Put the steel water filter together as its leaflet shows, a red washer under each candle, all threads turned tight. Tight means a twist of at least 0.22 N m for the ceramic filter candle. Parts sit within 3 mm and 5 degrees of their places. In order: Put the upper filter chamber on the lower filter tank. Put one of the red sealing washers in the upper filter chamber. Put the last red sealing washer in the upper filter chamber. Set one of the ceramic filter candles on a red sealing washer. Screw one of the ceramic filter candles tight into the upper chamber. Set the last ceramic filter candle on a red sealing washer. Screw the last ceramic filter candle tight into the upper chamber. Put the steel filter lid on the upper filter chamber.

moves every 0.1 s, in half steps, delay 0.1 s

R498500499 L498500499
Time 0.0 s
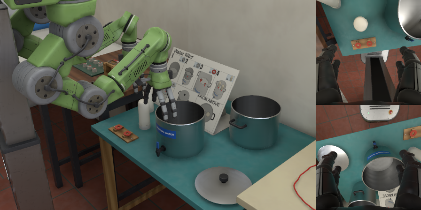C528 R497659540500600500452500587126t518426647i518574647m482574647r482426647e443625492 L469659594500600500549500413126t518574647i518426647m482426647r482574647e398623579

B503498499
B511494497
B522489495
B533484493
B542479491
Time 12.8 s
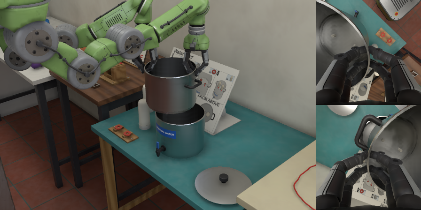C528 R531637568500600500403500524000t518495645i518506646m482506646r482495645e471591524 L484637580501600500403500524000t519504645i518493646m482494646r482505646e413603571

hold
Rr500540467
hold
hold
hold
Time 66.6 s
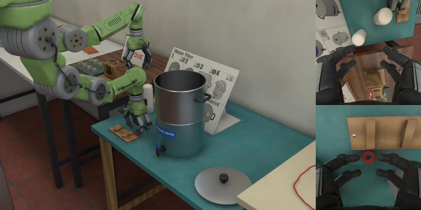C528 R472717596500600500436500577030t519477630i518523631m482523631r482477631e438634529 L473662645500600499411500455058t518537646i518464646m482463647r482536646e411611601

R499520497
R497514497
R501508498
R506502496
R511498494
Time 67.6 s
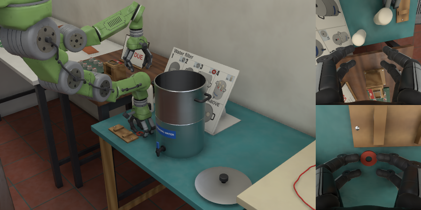C528 R476722595500600500436500577030t519477630i518523631m482523631r482477631e441632531 L473662645500600499411500455058t518537646i518464646m482463647r482536646e411611601

R488498492
hold
R499498497
hold
hold
R497498497t500505500i500495500m500495500r500505500
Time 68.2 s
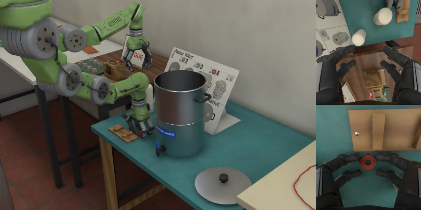C528 R475722594500600500436500577030t519477630i518523631m482523631r482477631e440634530 L473662645500600499411500455058t518537646i518464646m482463647r482536646e411611601

R494500493
Ri500495500m500495500r500505500
Rt500503500i500495500m500495500r500505500
Ri500495500m500495500r500505500
Rt500502500i500495500m500495500r500505500
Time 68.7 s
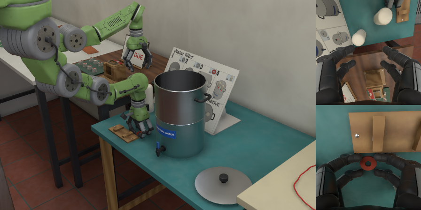C528 R474722594500600500436500577020t519482630i518517631m482518631r482482631e439634529 L473662645500600499411500455058t518537646i518464646m482463647r482536646e411611601

Rt500503500i500495500m500495500r500505500
Rt500504500i500495500m500495500r500505500
Rt500499500i500500499m500495500r500505500
Ri500500499m500495500r500506499
Rm500495500r500506499
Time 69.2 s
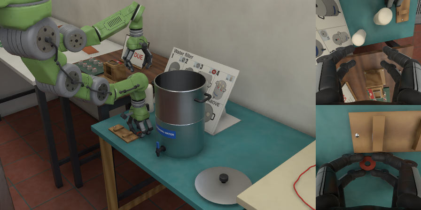C528 R474722594500600500436500577014t519484631i518514632m482511631r482487632e439634529 L473662645500600499411500455058t518537646i518464646m482463647r482536646e411611601

Rm500500499r500506499
Rr500505500
Rt500503499i500497498m500497498r500501499
Rt500506498i500494497m500493497r500504497
hold
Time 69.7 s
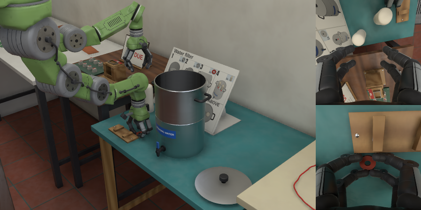C528 R474722594500600500436500577017t519482631i518515631m482509630r482493630e439634529 L473662645500600499411500455058t518537646i518464646m482463647r482536646e411611601

R499498497t500504499i500495498m500497499r500501499
R499494497
R499490497
R499484497r500502499
R499480497
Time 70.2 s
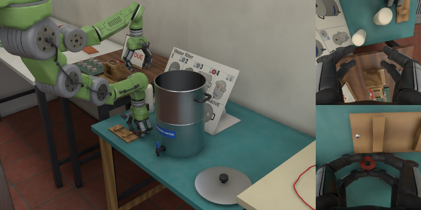C528 R474722594500600500436500577016t519483631i518515631m482506630r482493630e439635529 L473662645500600499411500455058t518537646i518464646m482463647r482536646e411611601

R499476497
R497472497
R495468496
R494466495
R497476497
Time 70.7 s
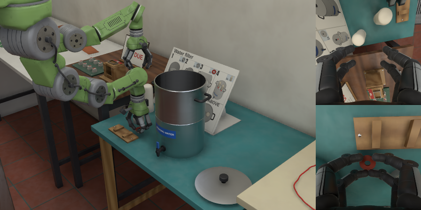C528 R474715593500600500436500577015t519483632i518515631m482506630r482493630e438635526 L473662645500600499411500455058t518537646i518464646m482463647r482536646e411611601

Rt500504497m500497499
R499498497
hold
R497498497500502500500
R497486492500506500500
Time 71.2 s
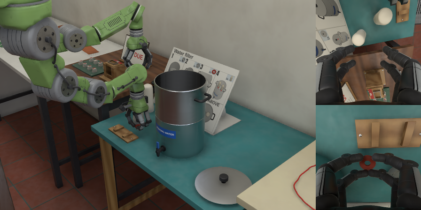C528 R474712593500600500436500577015t519484631i518515631m482506630r482493630e437635526 L473662645500600499411500455058t518537646i518464646m482463647r482536646e411611601

R497472488500510500500
R497456483500516500500
R494444480500522500500
R495430478500528500500i500495497r500503498
R496418474497532501500t499505497i500494497m500496498
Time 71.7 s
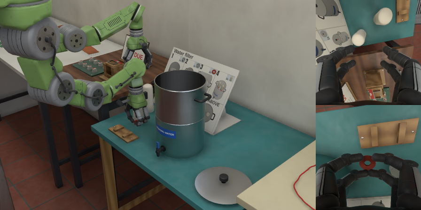C528 R473703590500600501446500584015t519484631i518514631m482506630r482493630e435636522 L473662645500600499411500455058t518537646i518464646m482463647r482536646e411611601

R498408475497536501500
R500406476497536501500i500495498
R504404477499534502500
R507402479499534502500
R509402480497534501500
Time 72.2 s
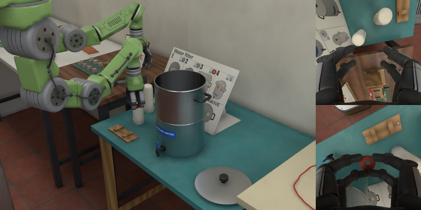C528 R472679584500600501475499597015t518483631i518514631m482507630r482494629e434632518 L473662645500600499411500455058t518537646i518464646m482463647r482536646e411611601

R513402482497534501500
R519404482497532501500
R526404481497534501500
R536410479497536501500
R544418476498536499500
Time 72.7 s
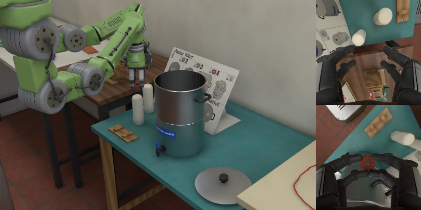C528 R477654579500600500506500600015t518483631i518514631m482507630r482494629e438618518 L473662645500600499411500455058t518537646i518464646m482463647r482536646e411611601

R553434475500536500500
R562446475500536500500
R571462475500536500500
R580472474500536500500
R587486473498536499500
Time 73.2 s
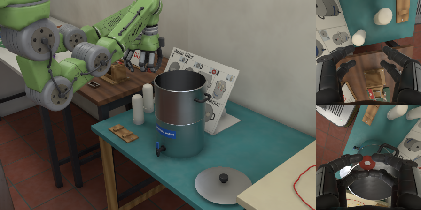C528 R493637574500600500539500592015t518483631i518514631m482507630r482494629e446602519 L473662645500600500411500455058t518537646i518464646m482463647r482536646e411611601

R589494472499534497500i500496499
R591506473501532498500
R587518473501530498500
R564544479501522498500
R538572484502512496500
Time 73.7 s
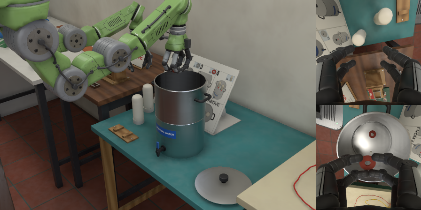C528 R517637567499600499566502575015t518483631i518514631m482507630r482494629e462601521 L473662645500600500411500455058t518537646i518464646m482463647r482536646e411611601

R519590487502506496500
R507596490
R501596492
R501594492
R501582492
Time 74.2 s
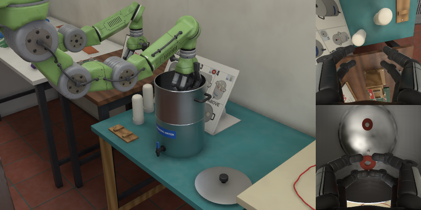C528 R524660564499600499571501571015t518483631i518514632m482507630r482494629e464618520 L473662645500600500411500455058t518537646i518464646m482463647r482536646e411611601

R501568494
R500552496
R500536496
R499518497i499496498
Rt500504497i499497498m499496498r500501500
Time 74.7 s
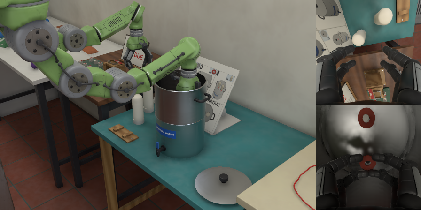C528 R525677563500600500570501571015t518483631i518514632m482507630r482494629e463626518 L473662645500600500411500455058t518537646i518464646m482463647r482536646e411611601

Ri499497498m499496498
Ri499497498m499496498
Ri499497498m499496498
R500500496499500497500
R501502494495500496500
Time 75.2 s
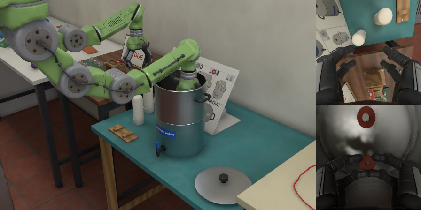C528 R525678563500600500570500571015t518483631i518514632m482507630r482494629e463626518 L473662645500600500411500455058t518537646i518464646m482463647r482536646e411611601

R502500495495500496500
R502498495496500494500
R500502496
R499506497
R499510497
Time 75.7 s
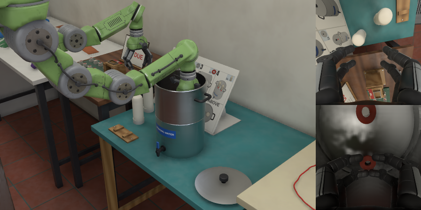C528 R526679562504600497570500571015t518483630i518514631m482507630r482494629e462627518 L473662645500600500411500455058t518537646i518464646m482463647r482536646e411611601

R498516499
R498520499
R498516499
R497510497
hold
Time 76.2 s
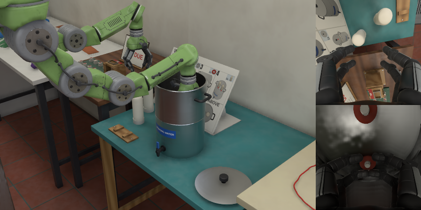C528 R526683562504600496570500571015t518483630i518514631m482507630r482494629e462628518 L473662645500600500411500455058t518537646i518464646m482463647r482536646e411611601

hold
hold
Rt500502499i499498499m499498499r500501500 L501502498
R498498499t500500501i500499500m500499500r500501500 L503508499500498500500
Rt500499500i500501500m500501500r500499500 L504512500500496500500
R498496499t500498500i500502500m500502500r500498500 L506514501
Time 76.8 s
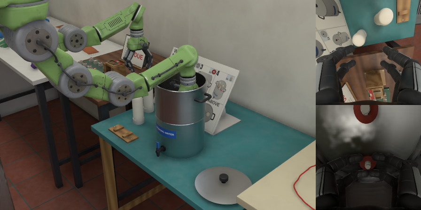C528 R526684562504600497570500571016t518483631i518514631m482507630r482494630e462628518 L474663645500600499411500455058t518537646i518464646m482463647r482536646e411612601

Rt500497499i500503500m500503500r500497500 L509516500501498498500
R497492497t500495500i500506500m500509500r500490500 L509518500501496498500
R497478497t500497500m500511500r500489501 L511520500500496500500
R498462499t501500500i500503499r500490501 L511520500500496500500
R495438502t500501500 L511522500501496498500
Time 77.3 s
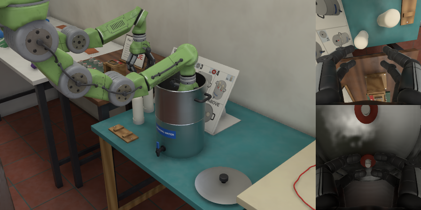C528 R526682562504600497570499571025t518478631i518519631m482514630r482486630e462628518 L477668646500600499412499452058t518537646i518464646m482463647r482536646e414613602

R490416507 L511522500501496498500
R487400509t500501500m500501500 L509520500501496498500
R487394509 L506518501501496498500
R487392509 L507516499500496500500
R487390509499498502500 L507514499
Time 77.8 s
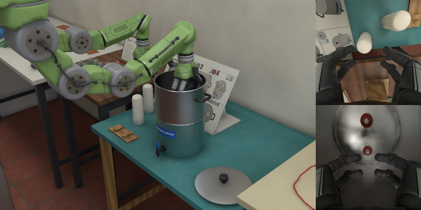C528 R524660564505600497570499571024t518480631i518520630m482520631r482480631e463620520 L480674646500600499414500448058t518537646i518464646m482463647r482536646e416614603

R490402502499486502500 L507512499501498498500
R495418491498470504500 L504512500501498498500
R505448474498448505500 L504508500
R514476460498430504500 L503506499502498501500
R516492455498424504500 L503506497
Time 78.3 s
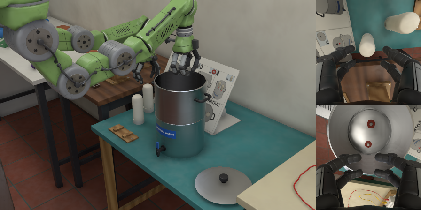C528 R523637563503600497552500585024t519480630i518520630m482520631r482480631e464602520 L482678647500600499415500447058t518537646i518464646m482463647r482536646e418614604

R516490455498420504500 L503504497501498498500
R519488454500420504500 L499502497
R518488455500420504500
R515488456501422503500e503456475 Le504500502
R514488458500426500500e504464477 Le504502502
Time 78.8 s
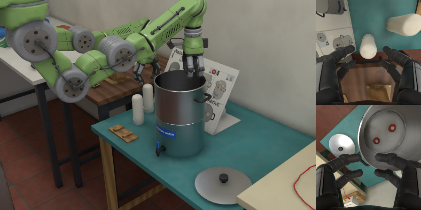C528 R528634552501600499481501598024t519480630i518520630m482520631r482480631e465596513 L483679647500600500416500445058t518537646i518464646m482463647r482536646e418614604

R512490464500436500500e511488485
R509494469499448502500e513496491 Le506488505
R508492477501460503500e514496493
R506494483500472500500e511498496
R502496490500486500500e507498499
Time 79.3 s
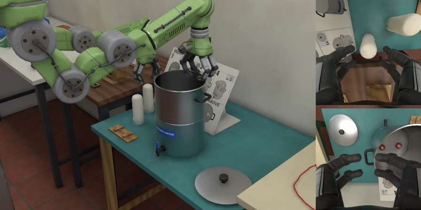C528 R532632543500600500432500573024t519480630i518520630m482520631r482480631e466592509 L483679647500600500416500445058t518537646i518464646m482463647r482536646e418614604

R497496497500496500500e505498502
R496498498e505500502
Re504500502
hold
hold
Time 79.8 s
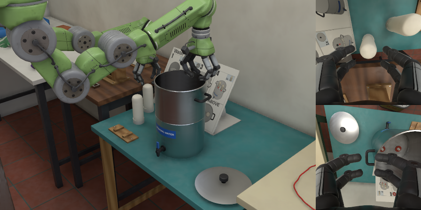C528 R533632542500600500427500569024t519480630i518520630m482520631r482480631e466591508 L483679647500600500416500445058t518537646i518464646m482463647r482536646e418614604

hold
hold
L496498500
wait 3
L498510499t500495500i500505500m500506500r500495500
L498524499t500489500i500511500m500511500r500489500
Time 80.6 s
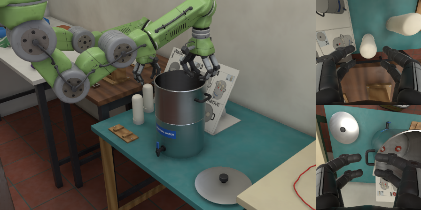C528 R533632542500600500427500569024t519480630i518520630m482520631r482480631e466591508 L483679647500600500416500445058t518537646i518464646m482463647r482536646e418614604

L496532498t500488500i500512500m500512500r500488500
L496534498t500488500i500512500m500512500r500488500
L496526498t500496499i500506499m500507499r500494499
L496516498t500485495i500522492m500523492r500478492
L496508498t500497500i500503500m500501500r500500501
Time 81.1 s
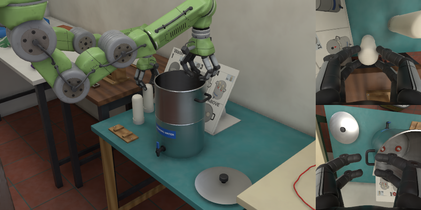C528 R533632542500600500427500569024t519480630i518520630m482520631r482480631e466591508 L483687647500600500416500445030t518523646i518477646m482477647r482523646e419616604

Lt500491498i500512497m500515496r500485496
Lt500479491i500531486m500533485r500467485
Lt500468483i500544473m500546472r500454473
Rm500501500 Lt500472486i500540477m500542476r500457476
Rt500494506i500506506m500507506r500494506 Li500540476
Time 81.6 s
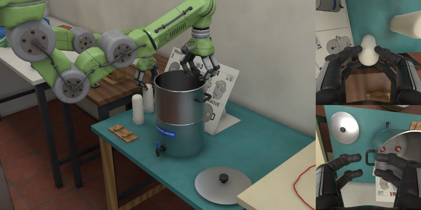C528 R532632542500600500427500569024t519480630i518520630m482520631r482480631e466591508 L483688648501600500416501445023t519519645i518480646m482478646r482523646e419616604

Rt500480514i500523515m500523515r500477515
Rt500461517i500542517m500542517r500458517
Rt500458511i500546510m500546510r500453510 L496506498499500502500
Rt500467503i500533502
Rt500481498m500516498
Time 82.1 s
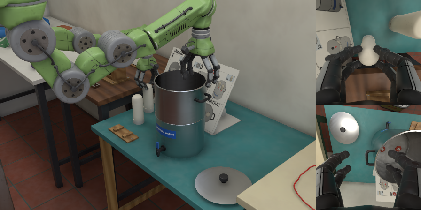C528 R532632542500600500427500569097t519445649i518557649m482558649r482443649e466591508 L483688648500600500416500445022t520517645i518480646m482478646r482523646e419615604

hold
Ri500502499
Lt498476488i500539478m500541477r500459477
L495502498t498478490i500536481m500538480r500461480
L495498498t499480490i500534482m500536481r500463481
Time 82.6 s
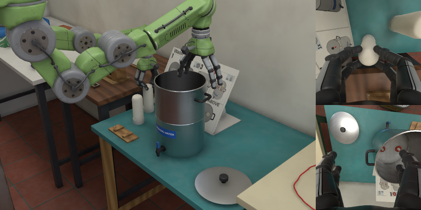C528 R532632542500600500427500569126t519426647i518574647m482573647r482427647e466591508 L483688648500600500416500445022t520517645i518480646m482478646r482523646e419615604

L496480498t499481491i500533483m500535482r500465482
L497458497i500532484m500534483r500466483
L502426490t499484493i500528487m500531486r500469486
L505406478t499482492i500531485m500533484r500467484
L516396465500498500500
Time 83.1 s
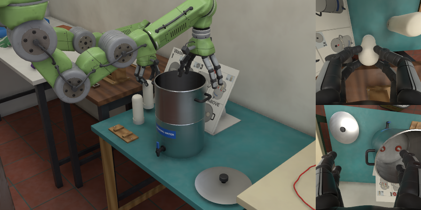C528 R533632542500600500427500569126t519426646i518574646m482573647r482427647e466591508 L483680647500600500416500445022t520517645i518480646m482478646r482523646e419614603

L522398455
L527400449500498500500r500467485
L529402445
L528402442499498502500
L528400442t499483493i500530486m500532485r500468485
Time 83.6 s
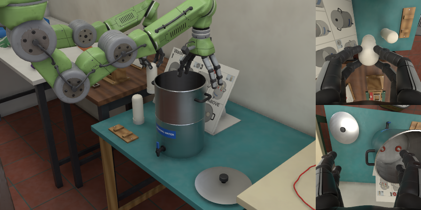C528 R533632542499600500427500569126t519426646i518574646m482573647r482427647e466591508 L490654635500600500417500444022t520517645i518480646m482478646r482523646e422605598

L528402442500498500500
L528402442
L529402441
L529404441500502500500
L527408440t499484493i500529486m500531485r500469486
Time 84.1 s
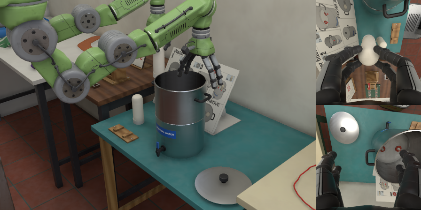C528 R533632542500600500427500569126t519426646i518574646m482573647r482427647e466591508 L499628620500600500418500443022t520517645i518480646m482478647r482523646e429588592

L527410435
L527418426
L524434417498496499500
L521460404498490499500e520468456
L515484399501486498500e516492450
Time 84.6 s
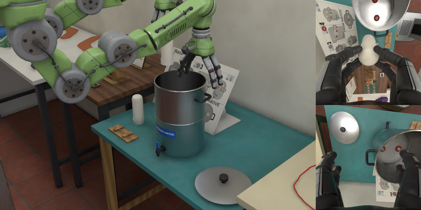C528 R533632542500600500427500569126t519426646i518574646m482573647r482427647e466591508 L507607601500600500418500443022t520517645i518480646m482478647r482523646e436569584

L506504408501480498500e510514454
L499514425498478499500
L495514447498480499500
L492510468500486500500
L491504485500492500500
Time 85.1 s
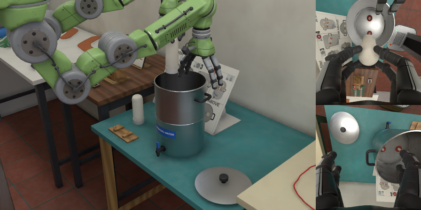C528 R533632541499600500428500569126t519426646i518574646m482573647r482427647e466591508 L510608579500600500429500429022t520517645i518480646m482478647r482523646e437572572

hold
hold
hold
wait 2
L493498501
L492498503
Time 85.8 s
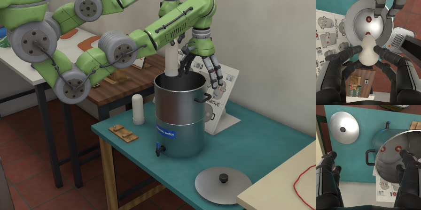C528 R533632542500600500427500569126t519426646i518574646m482573647r482427647e466591508 L510609577500600500432500427022t520517645i518480646m482478647r482523646e437573571

hold
hold
hold
L496520500
L496548500
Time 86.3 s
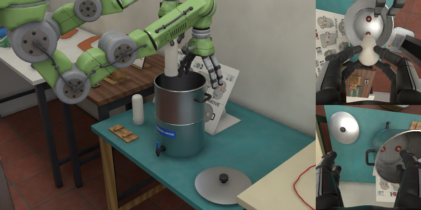C528 R533632542500600500427500569126t519426646i518574646m482573647r482427647e466591508 L510609577500600500432500427022t520517645i518480646m482478647r482523646e437573571

Re505498502 L495574502e499564502
L494586504
L494588504
L495582502
L495572502
